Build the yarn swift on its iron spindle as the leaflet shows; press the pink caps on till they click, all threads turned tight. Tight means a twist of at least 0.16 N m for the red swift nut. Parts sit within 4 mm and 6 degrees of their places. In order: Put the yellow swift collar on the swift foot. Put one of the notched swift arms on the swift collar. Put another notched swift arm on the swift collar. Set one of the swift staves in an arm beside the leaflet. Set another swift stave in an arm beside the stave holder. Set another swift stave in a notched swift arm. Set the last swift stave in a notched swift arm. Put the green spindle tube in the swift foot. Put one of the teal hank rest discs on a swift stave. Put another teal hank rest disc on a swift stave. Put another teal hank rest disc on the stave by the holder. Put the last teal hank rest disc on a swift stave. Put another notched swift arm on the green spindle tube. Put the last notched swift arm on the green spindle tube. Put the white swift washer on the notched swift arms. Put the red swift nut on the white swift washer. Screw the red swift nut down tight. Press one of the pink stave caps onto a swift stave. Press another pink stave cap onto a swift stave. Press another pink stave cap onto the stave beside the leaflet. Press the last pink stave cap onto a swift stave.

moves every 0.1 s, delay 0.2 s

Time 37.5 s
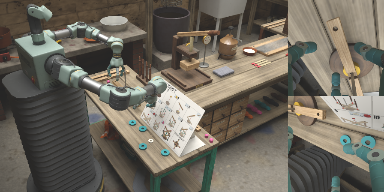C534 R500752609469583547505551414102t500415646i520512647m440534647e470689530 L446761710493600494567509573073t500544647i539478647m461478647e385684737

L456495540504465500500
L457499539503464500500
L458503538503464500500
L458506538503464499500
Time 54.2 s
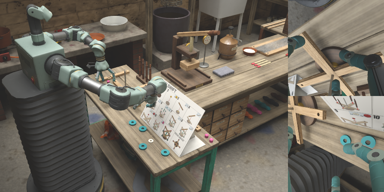C534 R500751609469583547505551414102t500415646i520512647m440534647e470688531 L428755691507599493448510585082t500515646i557467646m443467647e371691745

L501488575503500503500
L509493575503500503500
L514497573503501503500
L517499565503501503500
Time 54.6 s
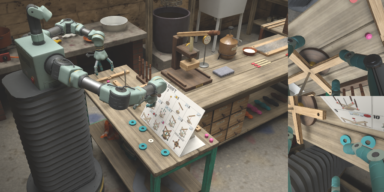C534 R500751609469583547505551414102t500415646i520512647m440534647e470688531 L426750717503600496449505586082t500515646i557467646m443467647e361683751

L516502556503501502500
L514502542
L511502531502500500500
L506500517
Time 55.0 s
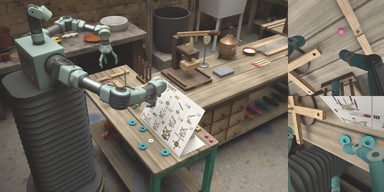C534 R500752609469583547505551414102t500415646i520512647m440534647e470688531 L433750739500600498450501586082t500515646i557467646m443467647e363681750

hold
L500499502501500500500
hold
hold
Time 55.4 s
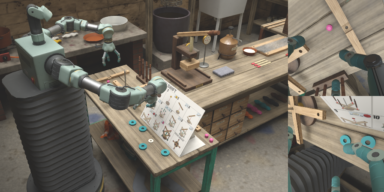C534 R500751609469583547505551414102t500415646i520512647m440534647e470688530 L435751745500600500450500586082t500515646i557467646m443467647e365681749

hold
B501501493
B502503482
B503506468
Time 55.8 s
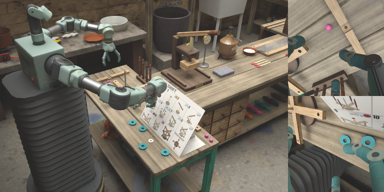C534 R500751609469583547504551414102t500415646i520512647m440534647e470688530 L435751745499600500450499586082t500515646i557467646m443467647e366681749

L498499500 B505508457
B506510446
B507511438
B508513431
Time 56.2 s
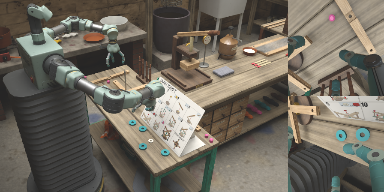C534 R498751596474583550495551414102t500415646i520512647m440534647e458688520 L448751739500600500459500591082t500515646i557467646m443467647e382681750

B508513426
B508513424
B509513424
B508513427
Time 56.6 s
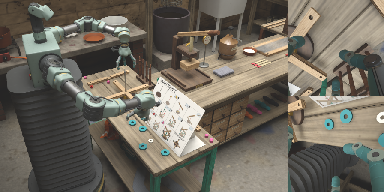C534 R490751573486583554477550417102t500415646i520512647m440534647e433688506 L471751722499600500479500598082t500515646i557467646m443467647e410681747

B507513432
B507511439
B506509448
B504507459
